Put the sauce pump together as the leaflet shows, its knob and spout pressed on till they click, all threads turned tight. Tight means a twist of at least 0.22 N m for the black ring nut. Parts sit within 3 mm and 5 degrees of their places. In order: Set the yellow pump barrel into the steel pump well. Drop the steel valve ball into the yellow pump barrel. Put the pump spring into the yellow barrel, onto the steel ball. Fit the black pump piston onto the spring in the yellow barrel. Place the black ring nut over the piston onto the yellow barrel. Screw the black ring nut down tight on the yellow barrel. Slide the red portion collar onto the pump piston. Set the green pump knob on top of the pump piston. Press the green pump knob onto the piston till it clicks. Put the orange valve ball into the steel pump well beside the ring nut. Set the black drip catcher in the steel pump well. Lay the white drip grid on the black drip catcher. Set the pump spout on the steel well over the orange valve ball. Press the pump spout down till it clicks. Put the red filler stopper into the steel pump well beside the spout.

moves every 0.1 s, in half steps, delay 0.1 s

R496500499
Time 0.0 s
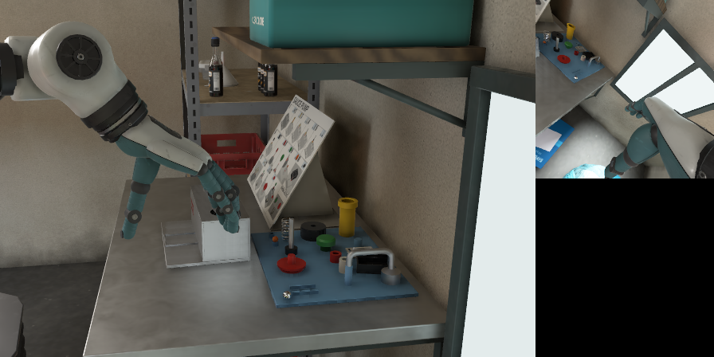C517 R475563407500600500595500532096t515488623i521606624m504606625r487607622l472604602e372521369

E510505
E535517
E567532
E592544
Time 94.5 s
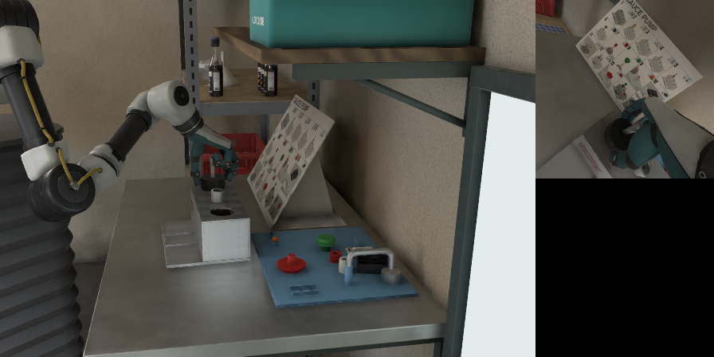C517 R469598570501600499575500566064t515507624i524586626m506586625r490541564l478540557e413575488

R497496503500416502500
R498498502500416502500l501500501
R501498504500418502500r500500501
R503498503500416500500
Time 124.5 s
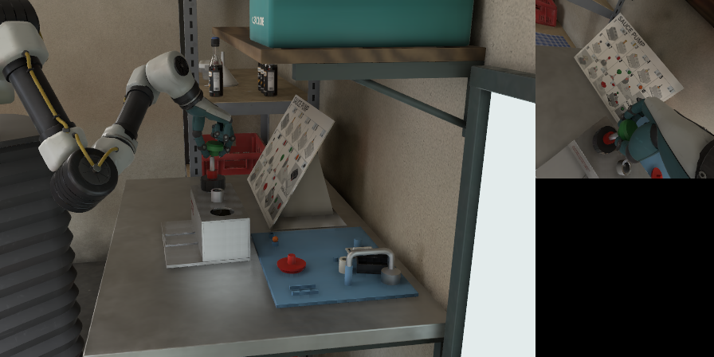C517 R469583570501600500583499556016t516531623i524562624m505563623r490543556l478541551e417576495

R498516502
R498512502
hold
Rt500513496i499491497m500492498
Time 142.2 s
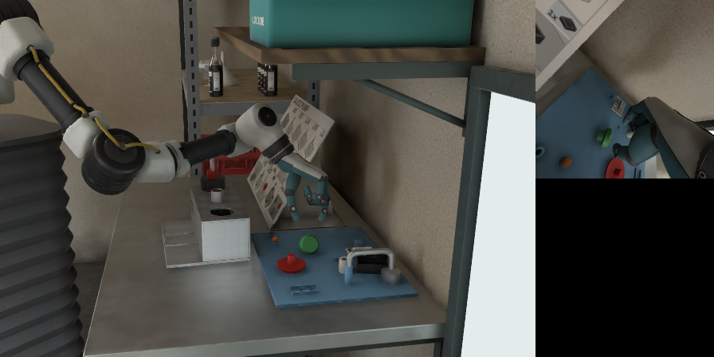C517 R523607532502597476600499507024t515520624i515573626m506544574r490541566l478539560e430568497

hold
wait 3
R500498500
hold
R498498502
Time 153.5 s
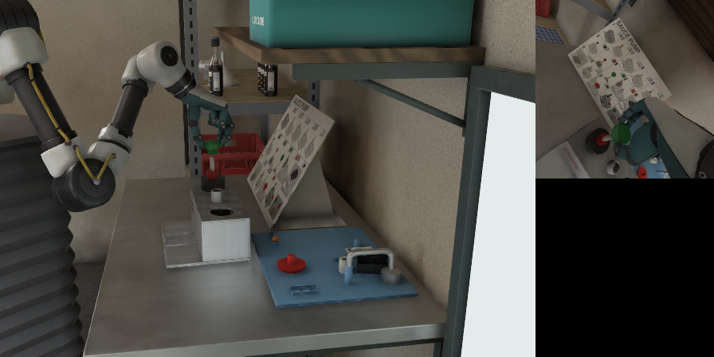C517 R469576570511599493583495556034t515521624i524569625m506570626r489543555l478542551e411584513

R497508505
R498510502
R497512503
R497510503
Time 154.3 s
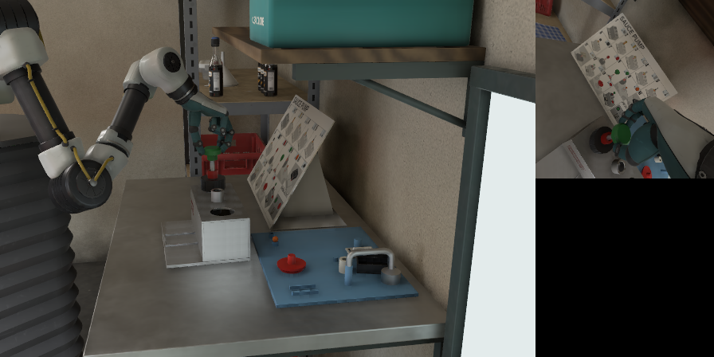C517 R469580570509599493583497556034t515521624i524569625m506570626r489543555l478542551e410585512

R498500502t505541484i497478493m500478491r500500501
R498502502t506547479i497474491m500475489
R498506502t506549477i497473490m499474488
R498508502i497473490m499474488
R498512502r500500499
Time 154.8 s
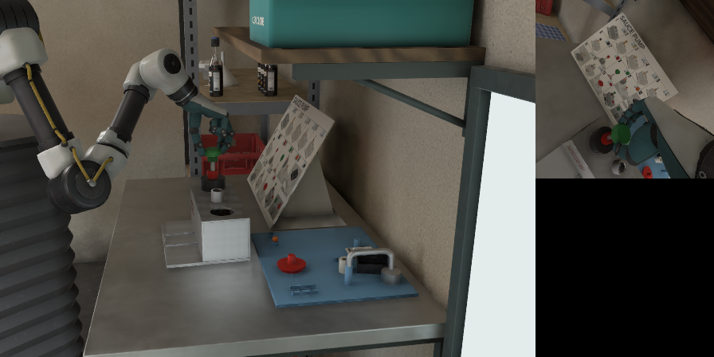C517 R469581570509599493583497556033t515521624i523569625m504569625r490543556l478542551e409585512

R498518502
R498524502
R498528502
hold
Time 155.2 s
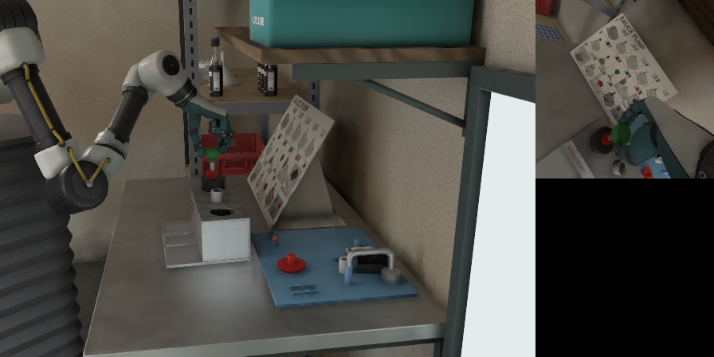C517 R469581570510599493583495556033t514521624i524568625m508570625r490543556l478542550e408585511

hold
R500512502
R498500500
R498490500
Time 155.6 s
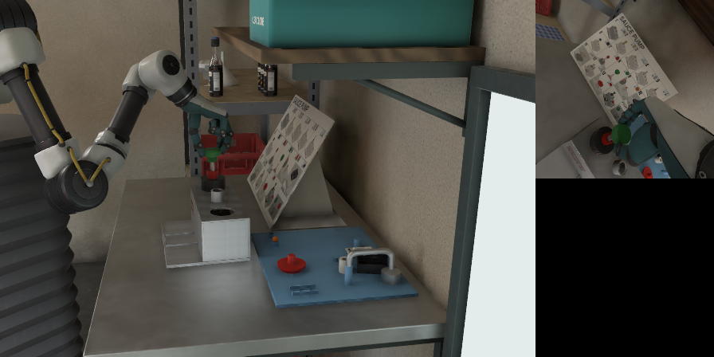C517 R469581570509599493583497556033t513521624i524568625m509570625r490543556l478542550e409585512

R498482502
R498480502
R497482503
hold
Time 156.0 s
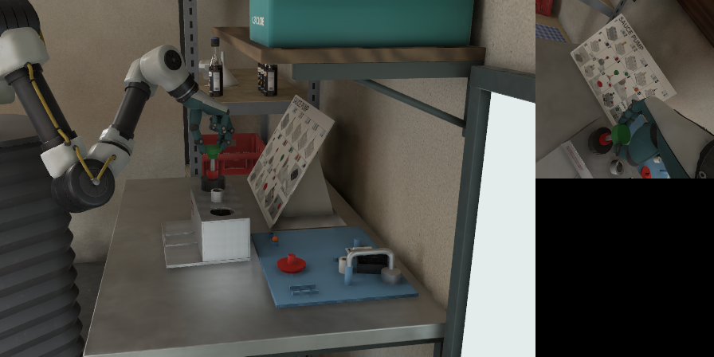C517 R469578570509599493583497556033t513521624i524568625m509570625r490543556l478542550e411584513

R497494503
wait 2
R498494502
R498492502
hold
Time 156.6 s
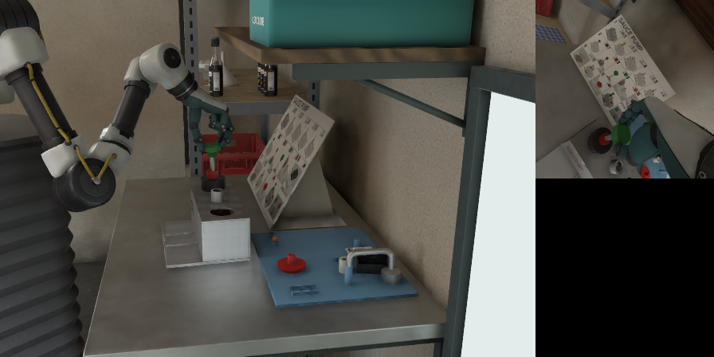C517 R469577570509599493583497556033t513521624i524568625m509570625r490543556l478542550e411584513

hold
R497496503
hold
hold
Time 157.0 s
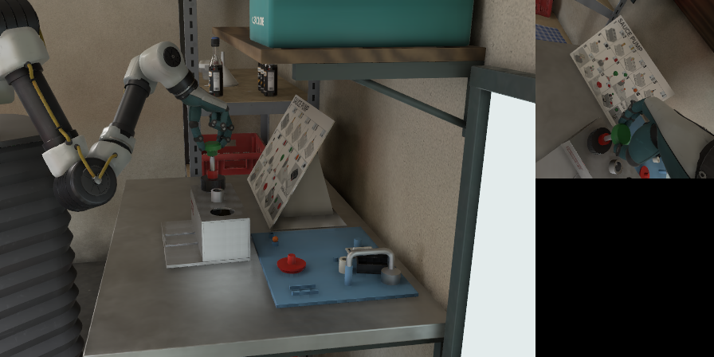C517 R469577570509599493583497556033t513521624i524568625m509570625r490543556l478542550e411584513

R498502500
R498508500
R496512501
R497510503
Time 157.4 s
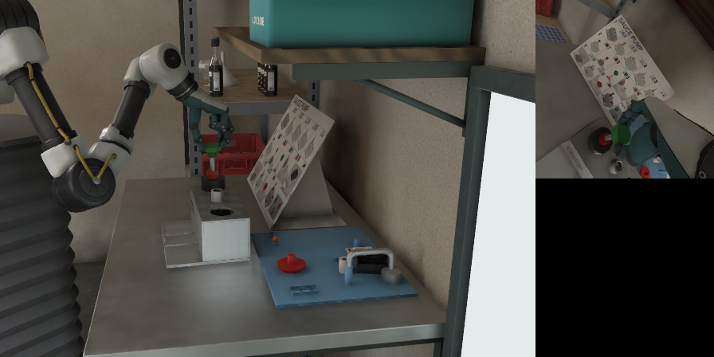C517 R469579570509599493583497556033t513521624i524568625m509570625r490543556l478542550e410584512

R497506503
hold
hold
hold
R498504502t509554472i496472489m496472487
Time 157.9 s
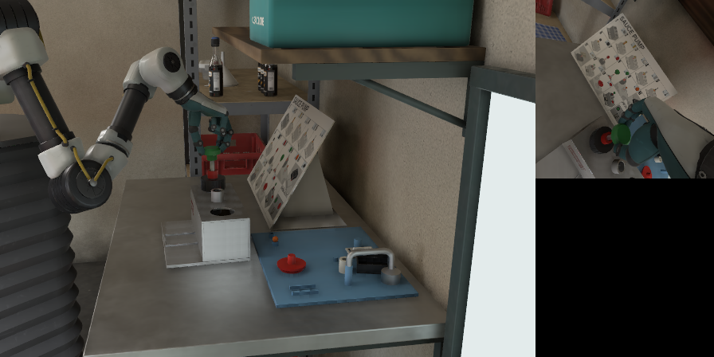C517 R468580570509599493583497556033t513521624i524568625m509570625r490543556l478542550e409585512

R498510502t509555470i496471488m496471486
R498514502
R496516501
R498520500
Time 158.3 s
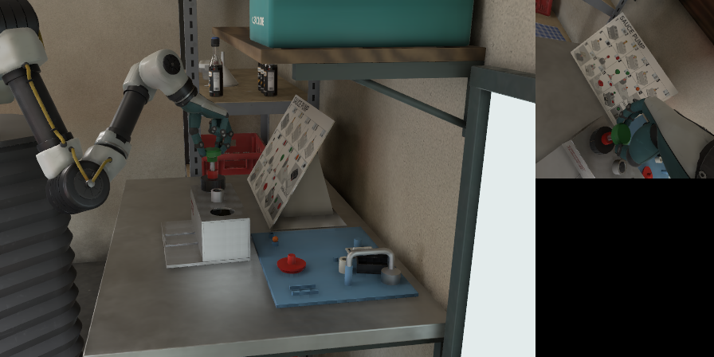C517 R468581570510599493583496556031t510522624i529566625m510571626r490543556l478542550e408585512

R498526502t513554471m495469485
R500532502
R500536500t513554471i491474489m496470485
R500536500
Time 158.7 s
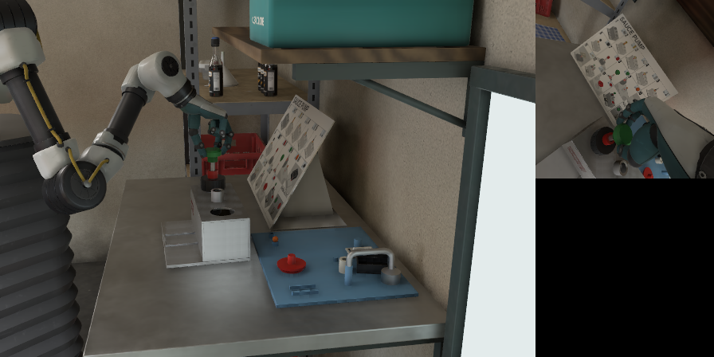C517 R468582571511599494583495556031t505522623i522566625m504570625r490543556l478542550e408585511

hold
hold
hold
R501522496t517553475i502474490m503472488
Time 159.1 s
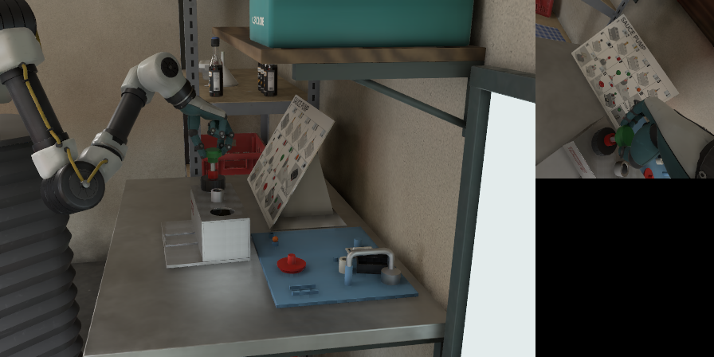C517 R468582571511599494583495556032t504521623i518566624m502570625r490543556l478542550e407586512

R501512496t516547481i502478492m504476490
R501504496t513543484i500481493m502478491
R500496498t510532491i496487496m496483494
R498496500t503511499i499496499m499494499
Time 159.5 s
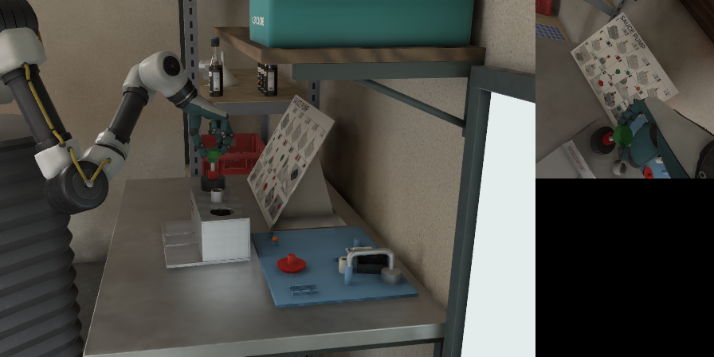C517 R469581570509599493583497556032t507520623i525565625m507570625r490543556l478542550e409585511

R496496501t499499500i500501500m501501500
Rt498498499i500503500m502503500
Rt499496499i500505500m501505500
R498496502t505491499i500513500m500512499r500498504l501498502
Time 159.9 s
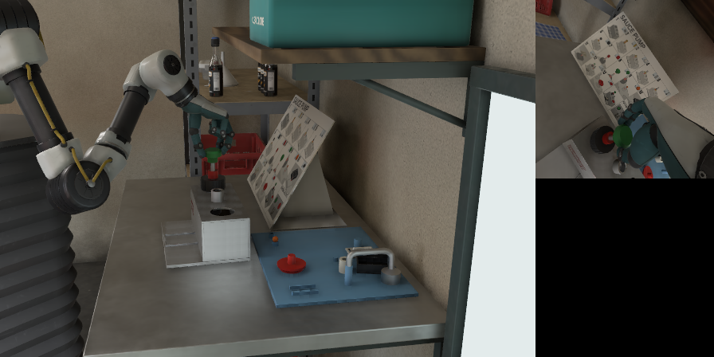C517 R468581570509599493583497556040t506516623i525569625m509574626r490543556l478542550e409585511

Rt507494501i499513500m499510500r500499503l501498505
Rt507498501i499508500m498503499r500498507l500499504
Rt505502501i499502500m498498500r500500504l500499506
Rt503503501r500499503
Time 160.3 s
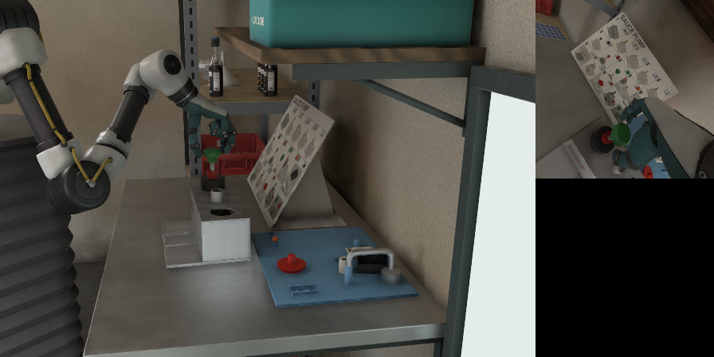C517 R469581570509599493583497556052t513513624i524579625m507580625r490541562l478539556e409585511

Rr500500502l501499504
Rt501502500r500500502
R498494502r500500502
R500486498505500505500r500500502
R499478496510498510500
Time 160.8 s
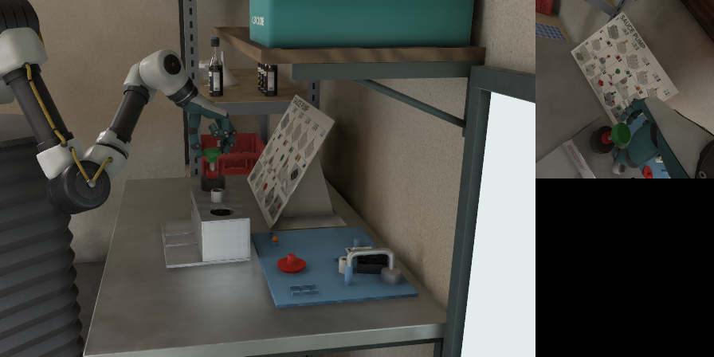C517 R469581570508599493583497556049t515515624i524579625m506579625r490541564l479539559e411584509

R499474496511498512500r500499501
R498472498508500510500r500499501
R497480503506500507500
R495490505503500503500
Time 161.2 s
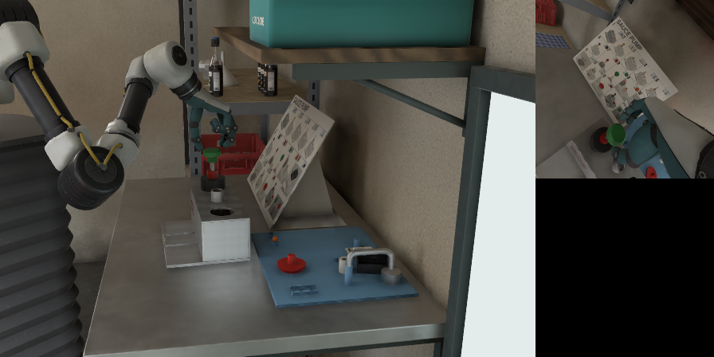C517 R469576569501600500583500556049t515515624i524579625m506579625r490540566l479539559e422573495

hold
hold
hold
hold
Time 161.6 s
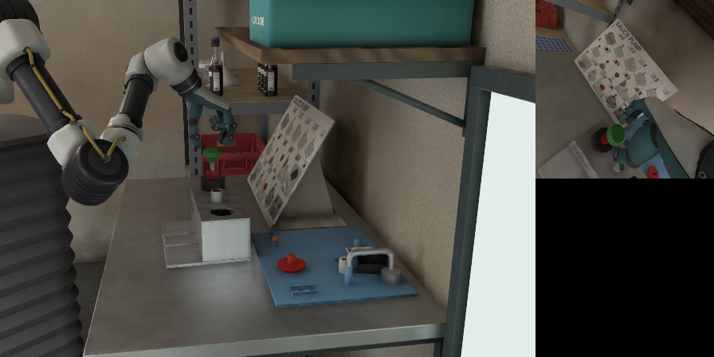C517 R468576569500600500583500556049t515515624i524579625m506579625r490540566l479539559e423572494

Rt500505500i500495500m500495500
hold
Rm500495500
Rt500503500i500496500m500495500
Rt500503500i500496500m500495500
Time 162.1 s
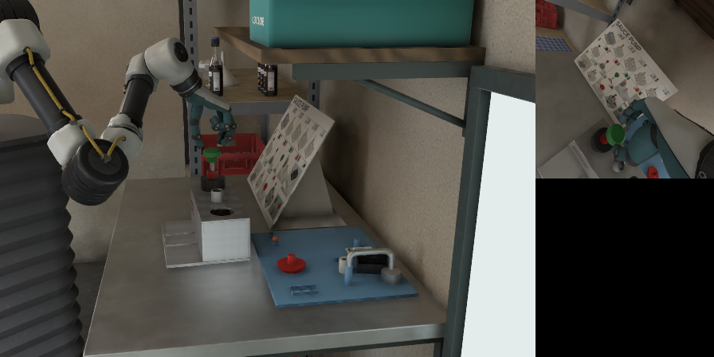C517 R468576569500600500583500556039t515520624i524574625m506573625r490540566l479539559e423572494

Ri500496500m500495500
Rt500503500i500496500m500495500
Rt500503500i500496500m500495500
Rt500503500i500496500m500495500
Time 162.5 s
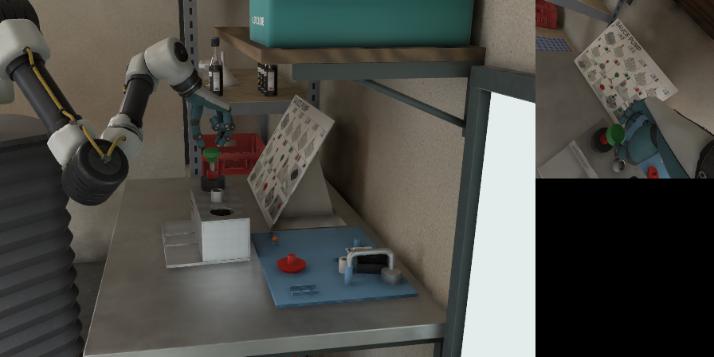C517 R468576569500600500583500556031t515523624i524569625m506568625r490540566l479539559e423572494

Rt500503500i500496500m500495500
Rt500503500i500496500m500495500
Rt500504500i500496500m500495500
Rt500499500i500496500m500495500
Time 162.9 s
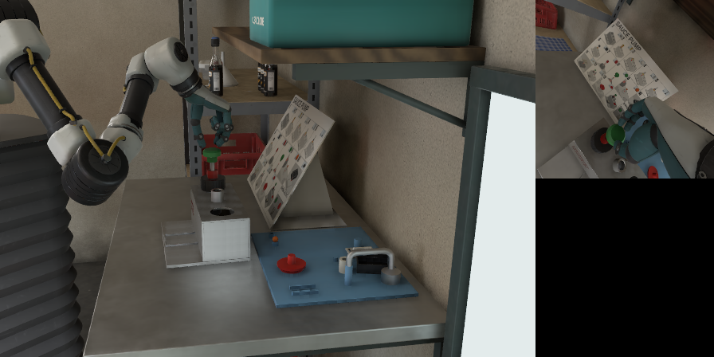C517 R468576569500600500583500556022t515526624i524564625m506562625r490540566l479539559e423572494

Ri500496500m500495500
Ri500496500m500495500
Ri500496500m500495500
Ri500496500m500495500
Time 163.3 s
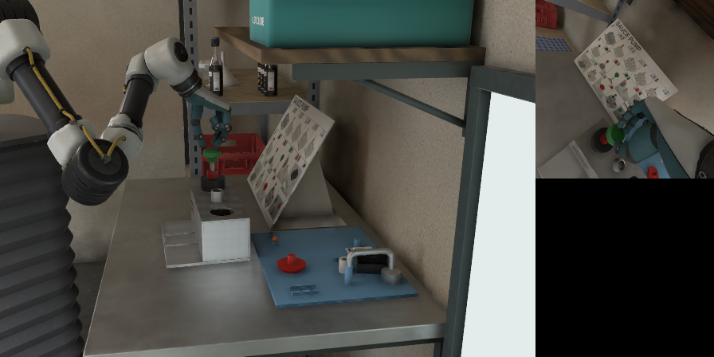C517 R468576569500600500583500556018t515525624i524560625m506556625r490540566l479539559e423572494

Ri499495500m500495500
Ri499495500m500497500
Ri500495500
Rt500501500
